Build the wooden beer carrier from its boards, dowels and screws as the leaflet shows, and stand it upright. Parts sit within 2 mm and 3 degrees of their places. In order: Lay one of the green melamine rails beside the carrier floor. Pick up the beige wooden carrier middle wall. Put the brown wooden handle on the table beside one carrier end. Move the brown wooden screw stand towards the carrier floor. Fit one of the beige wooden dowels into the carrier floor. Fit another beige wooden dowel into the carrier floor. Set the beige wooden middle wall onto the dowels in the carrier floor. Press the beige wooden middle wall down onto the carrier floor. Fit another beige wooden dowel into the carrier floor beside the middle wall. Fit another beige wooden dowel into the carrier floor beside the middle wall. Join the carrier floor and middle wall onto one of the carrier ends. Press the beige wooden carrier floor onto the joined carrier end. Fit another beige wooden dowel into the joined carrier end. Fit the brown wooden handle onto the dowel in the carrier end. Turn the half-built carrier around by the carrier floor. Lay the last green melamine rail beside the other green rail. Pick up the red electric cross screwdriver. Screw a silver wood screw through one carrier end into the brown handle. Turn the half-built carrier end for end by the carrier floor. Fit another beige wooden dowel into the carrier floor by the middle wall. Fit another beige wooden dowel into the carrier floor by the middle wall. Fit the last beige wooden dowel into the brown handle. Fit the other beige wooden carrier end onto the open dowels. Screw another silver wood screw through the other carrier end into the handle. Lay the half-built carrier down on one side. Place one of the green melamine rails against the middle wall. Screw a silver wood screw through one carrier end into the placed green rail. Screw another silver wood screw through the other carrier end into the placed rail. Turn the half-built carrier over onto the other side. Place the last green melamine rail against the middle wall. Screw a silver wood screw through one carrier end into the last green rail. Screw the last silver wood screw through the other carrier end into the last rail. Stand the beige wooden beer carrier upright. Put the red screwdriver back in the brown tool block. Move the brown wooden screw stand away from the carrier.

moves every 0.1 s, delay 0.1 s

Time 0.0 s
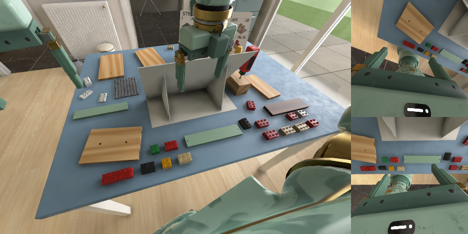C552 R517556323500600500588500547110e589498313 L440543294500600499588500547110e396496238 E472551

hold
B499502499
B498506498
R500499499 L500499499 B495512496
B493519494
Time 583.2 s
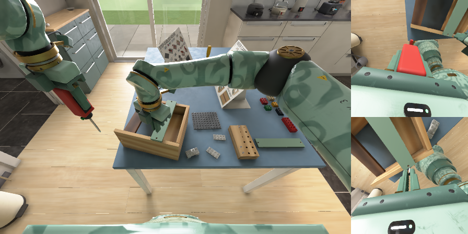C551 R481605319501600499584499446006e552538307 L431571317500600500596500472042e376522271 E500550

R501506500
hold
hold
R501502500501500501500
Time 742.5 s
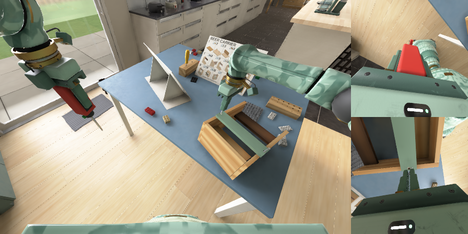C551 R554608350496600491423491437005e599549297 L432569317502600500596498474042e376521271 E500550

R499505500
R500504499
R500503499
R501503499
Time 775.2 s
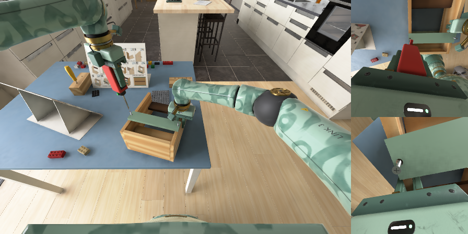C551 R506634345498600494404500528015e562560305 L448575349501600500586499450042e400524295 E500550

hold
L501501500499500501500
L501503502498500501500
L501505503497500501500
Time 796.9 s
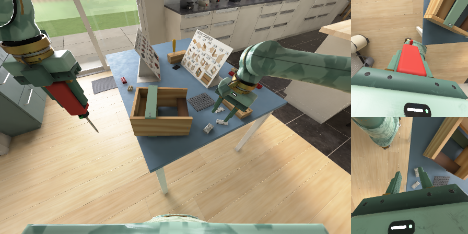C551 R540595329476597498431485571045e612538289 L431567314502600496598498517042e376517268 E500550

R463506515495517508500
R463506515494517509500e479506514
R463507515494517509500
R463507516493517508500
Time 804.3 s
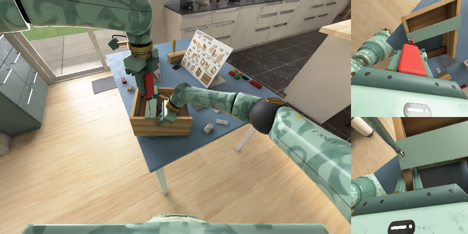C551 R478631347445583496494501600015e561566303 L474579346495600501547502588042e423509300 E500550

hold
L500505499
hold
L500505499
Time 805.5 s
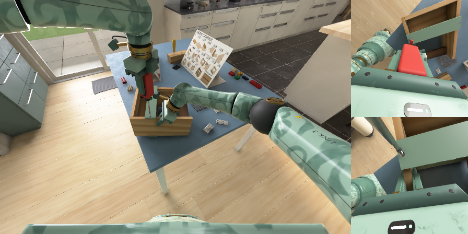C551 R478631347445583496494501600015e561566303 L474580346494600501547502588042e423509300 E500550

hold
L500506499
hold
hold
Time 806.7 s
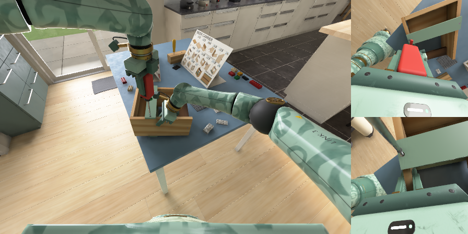C551 R478631347445583496494501600015e561566303 L474580346494600501547502588042e423510300 E500550

L499510499
L499510500499501500500
L500511500
hold
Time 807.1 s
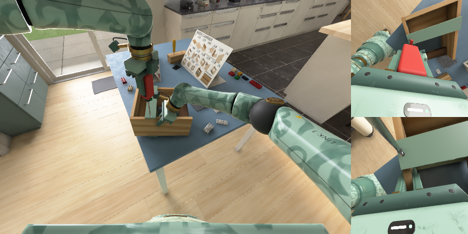C551 R478631347445583497495501600015e561566303 L474581346494600501547502588042e423510301 E500550

L499511499
L499511499
hold
L499511500
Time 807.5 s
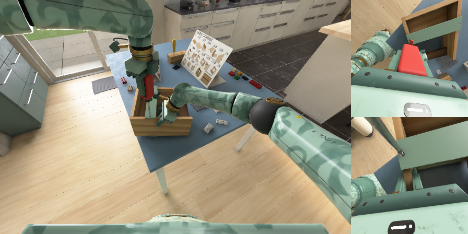C551 R478631347445583497495501600015e561566303 L474581346494600501546502589042e423510301 E500550

L499511500
hold
L499511499
hold
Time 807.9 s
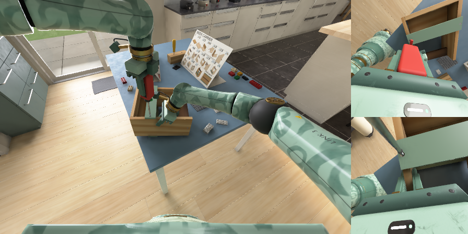C551 R478631347445583497495501600015e561566303 L474581346494600500546503589042e423510301 E500550

hold
L499511500
hold
hold
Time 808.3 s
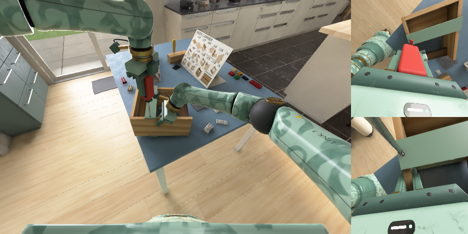C551 R478631347445583497495501600015e561566303 L474582346494600501546502589042e423510301 E500550

hold
L499511499
hold
hold
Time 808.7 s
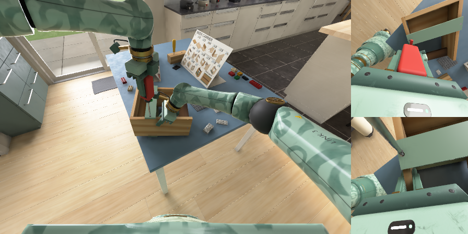C551 R478631347445583497495501600015e561566303 L474582346494600501546502589042e423510301 E500550

L499511500
hold
hold
hold
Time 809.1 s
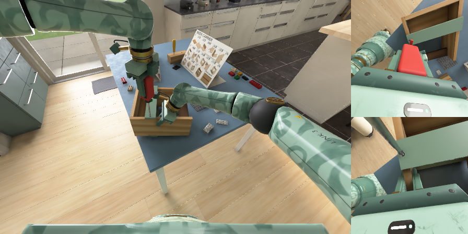C551 R478631347445583497495501600015e561566303 L474582346494600501546502589042e423511301 E500550

L499511500
hold
hold
L499511500
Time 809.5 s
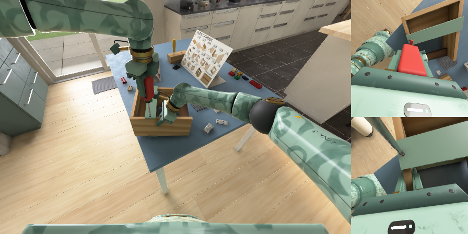C551 R478631347445583497495501600015e561566304 L474582346494600500546503589042e423511301 E500550

hold
L499511499
hold
L499511500
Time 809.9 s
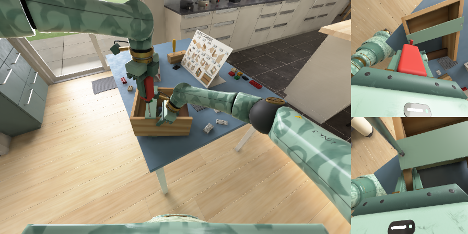C551 R478631347445583497495501600015e561566303 L474583346494600501546502589042e423511301 E500550

L499511500
hold
L499511500
L499512500
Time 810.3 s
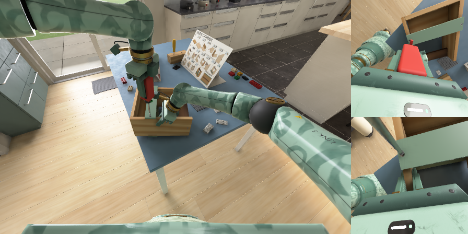C551 R478631347445583497495501600015e561566304 L474583346494600501546502589042e423511301 E500550

hold
hold
hold
L499512500
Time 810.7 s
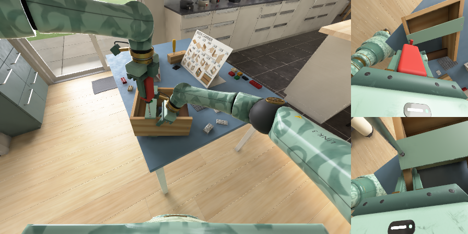C551 R478631347445583497495501600015e561566304 L474583346494600500546503589042e423511301 E500550

hold
hold
L499512500
hold
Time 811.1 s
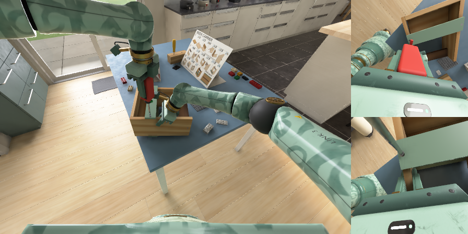C551 R478631347445584497495501600015e561566304 L474583346494600500546503589042e423511301 E500550

L499512500
hold
L499512500
hold
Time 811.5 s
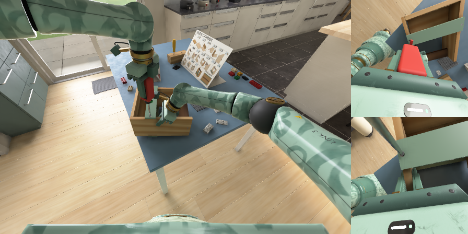C551 R478631347445584497495501600015e561566304 L474584346494600500546503589042e423511301 E500550

L499513500
hold
hold
L499513500
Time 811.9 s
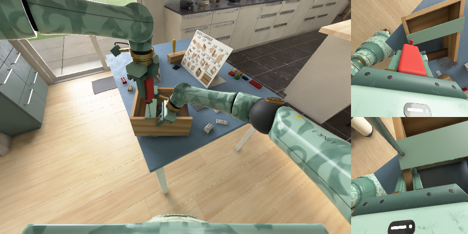C551 R478631347445584497495501600015e561566304 L474584346494600500546503589042e423512301 E500550

hold
hold
L499513500
hold
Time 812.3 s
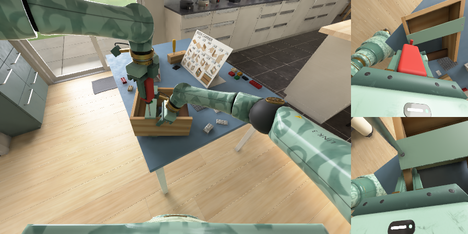C551 R478631347445584497495501600015e561565304 L474584346494600500546503589042e423512301 E500550

L499513500
hold
L499513500
hold
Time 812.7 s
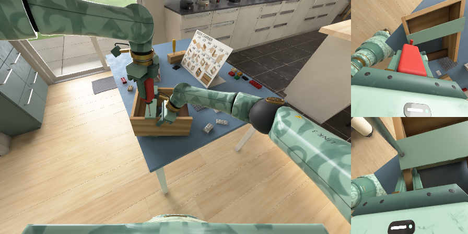C551 R478631347445584497495501600015e561565304 L474584346494600500546503589042e423512302 E500550

L499513500
hold
hold
hold
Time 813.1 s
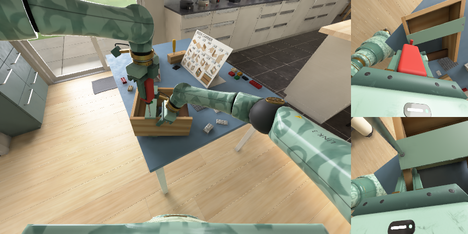C551 R478631347445584497495501600015e561565304 L474584346493600500546503589042e423512302 E500550

hold
hold
hold
hold
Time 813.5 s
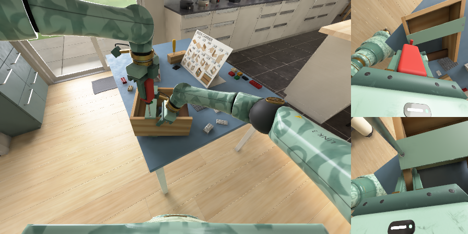C551 R478631347445584497495501600015e561565304 L474585346493600500546503589042e423512302 E500550

hold
hold
hold
hold
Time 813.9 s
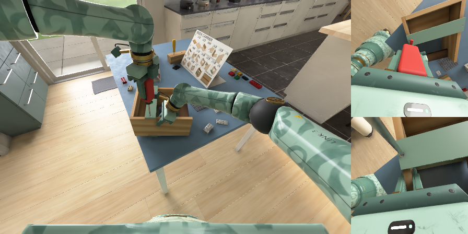C551 R478631347445584497495501600015e561565304 L474585346494600500545503589042e423512302 E500550

hold
hold
hold
L500500500
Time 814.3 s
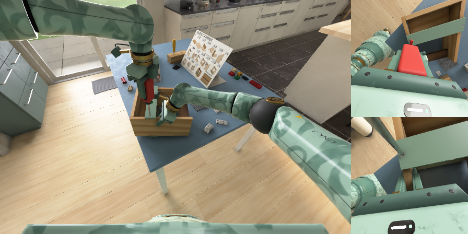C551 R478631347445584497495501600015e561565304 L474585346493600500545503589042e423512302 E500550

L499487499
L493474494499505499500
L483467488500508500500
L471474481500513500500
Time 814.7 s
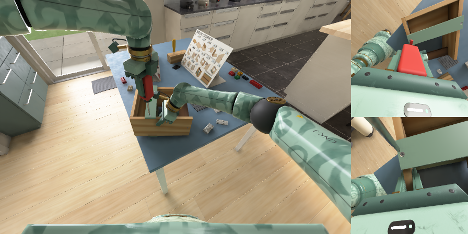C551 R478630347445583496494501600015e561565303 L472580345494600500549503587042e421509299 E500550

L461484476500517500500
L456490474499519500500
L455490473499520500500
L455490473499519501500
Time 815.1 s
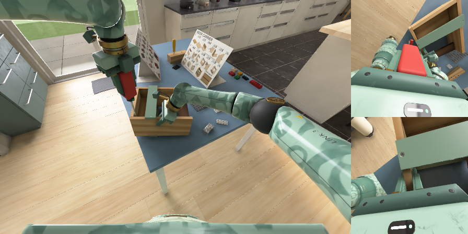C551 R478631347445583496494501600015e562565303 L456572335495600502570502571042e400507288 E500550

L456490473500519501500
L456491473500519501500
R499497499 L458491474499518501500
R499486499 L465492479499515501500
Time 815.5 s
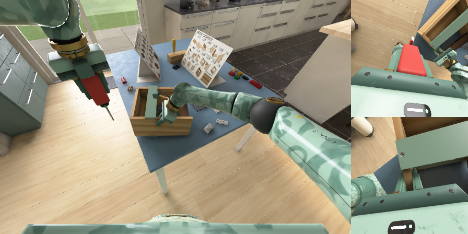C551 R478631347445583496494501600015e561565303 L439569326496600504585502552042e386510278 E500550

R500471499e509481506 L475494484499511501500
R502454501504498501500 L487496490500506501500
R505441504511496500500 L496497495
R509445504515492498500
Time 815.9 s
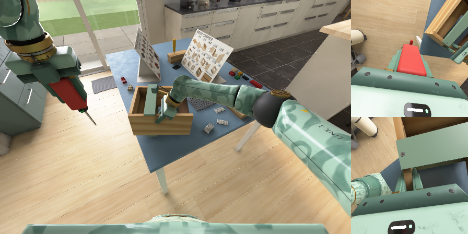C551 R479619346447584493493504600015e565555305 L428567319496600504593503537042e377513268 E500550

R510457504517489497500
R512479505517488497500
R513494507517487496500
R514503507517487495500
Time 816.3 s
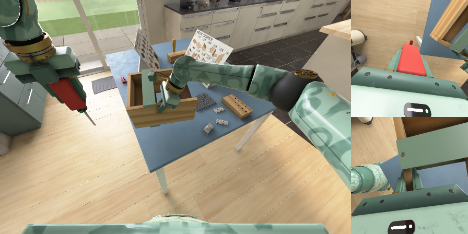C551 R483607347453588500476487596015e569549306 L428566319495600504593503537042e377513268 E500550

R514503507517488495500e509497500
R515502509517488495500e510497500
R516501510517488496500e510498500
R516501511517487495500e510498500
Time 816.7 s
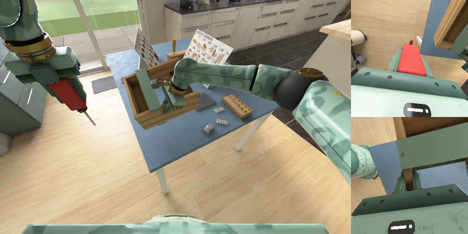C551 R489610350463593508455475586015e570548306 L428566319495600504593503537042e377513268 E500550

R515499512517487495500e508498500
R515499512515487495500e507499501
R515496513514487495500e506499501
R515496514514487494500e506499501
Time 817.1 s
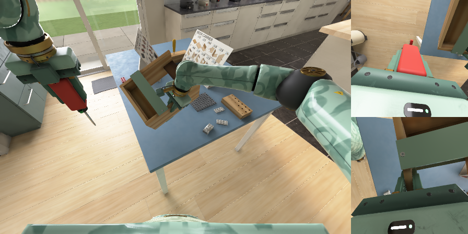C551 R496613355472595516435469569015e571547306 L428567319495600504593503537042e377513268 E500550

R515494515514488494500e505497501
R514494514513488495500e505498501
R514491515512487494500e504498501
R513490516512487494500e503498502
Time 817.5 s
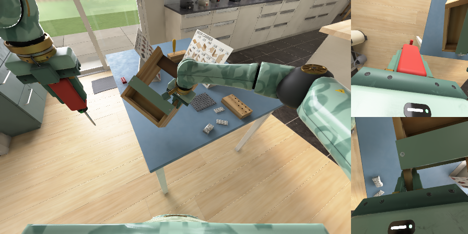C551 R502613361482595525418472550015e570546306 L428567319495600504593503537042e377514268 E500550

R512489517511487494500e502497502
R512487518511487494500e501496502
R511486516510488494500e500496502
R510485516509488493500e499496502
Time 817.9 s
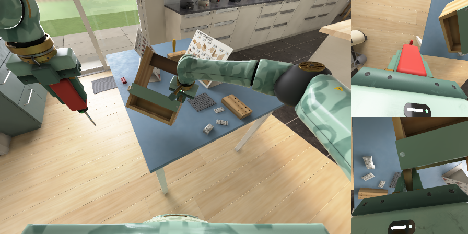C551 R507611369493594532406483528015e568544307 L428568319495600504593503537042e377514268 E500550

R509486517508487493500e497497503
R506491517508487493500e496500503
R505498515508489495500e496504502
R503510508505494499500e498509502 Le501503499
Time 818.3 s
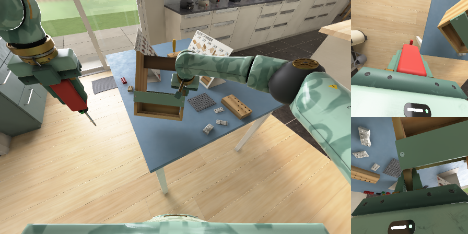C551 R511608375502592538401498510015e564543307 L428568319495600504593503537042e377514268 E500550

R501517501e500513501
R500514498e504511501 Le501503499
Re504502501
R498496497502500506500
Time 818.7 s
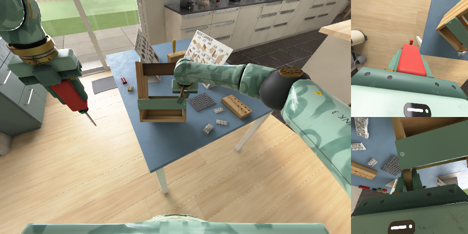C551 R512615378505591541400504505015e561548307 L428568319495600504593503537042e377514268 E500550

R499494499502500506500
R499496499502500506500
R499496499
hold
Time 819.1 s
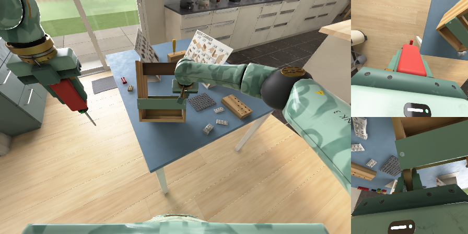C551 R512615378504591541400502504015e562548307 L428567319495600504593503537042e377514268 E500550

R498494499502500506500
L500497497
hold
hold
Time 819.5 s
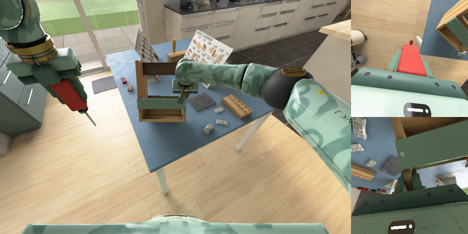C551 R512615378503591541400501504015e563548307 L428567319495600504593503537042e377514268 E500550

hold
hold
R500501499502500506500e505508503 L501498497e501505499
R501507498502500507500 Le500505500
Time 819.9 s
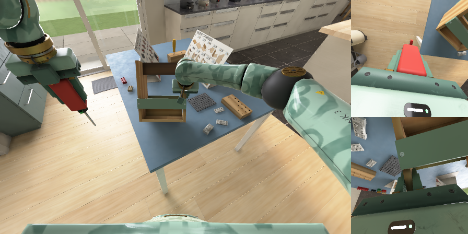C551 R512615378503591541400501504015e563548307 L428567319495600504593503537042e377515268 E500550

R502509497502500507500
R501505495504500506500
R500501491507500505500 L500497498
R499499485510500505500e514497500
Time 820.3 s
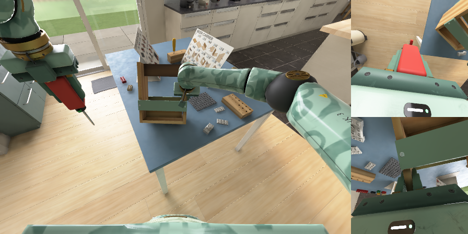C551 R513618376501589546400499505015e567550306 L428565318495600504593503537042e377514268 E500550

R498499483511500504500e514496500
R499500482510500504500e513499501
R499502481511499504500e514504501
R500502482510499504500e511506500
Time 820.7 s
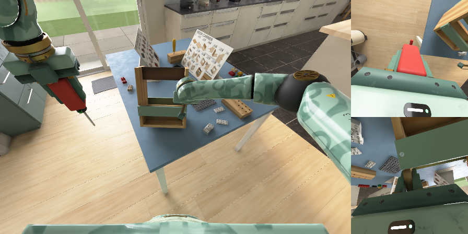C551 R513619369502579561400499505015e573549306 L428566318495600504593503537042e377514268 E500550

R500503482510500504500e506509500
R500503482510500504500e505511499
R499504483509500504500e503513498
R499505484509500504500e500514498
